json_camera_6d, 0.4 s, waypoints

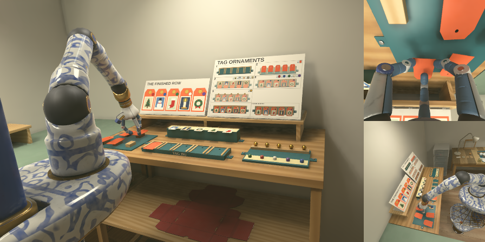R -229 50 1346, 24 84 48, -56 -29 78, 36, tips 0 -29 146, 23 17 146, -17 10 144. Base. Camera 1248, -9 -97 -24
{"arm": {"position": [-0.229, 0.050, 1.346], "rotation": [-0.796, 0.454, -0.400, -0.557, -0.291, 0.778], "gripper": 0.036, "thumb": [0.000, -0.029, 0.146], "index": [0.023, 0.017, 0.146], "middle": [-0.017, 0.010, 0.144]}, "base": [0.000, 0.000, 0.000]}

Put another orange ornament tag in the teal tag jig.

{"arm": {"position": [-0.176, 0.063, 1.217], "rotation": [-0.778, 0.442, -0.445, -0.585, -0.255, 0.770], "gripper": 0.021, "thumb": [0.000, -0.023, 0.144], "index": [0.018, 0.011, 0.144], "middle": [-0.017, 0.009, 0.144]}, "base": [0.000, 0.000, -0.001]}
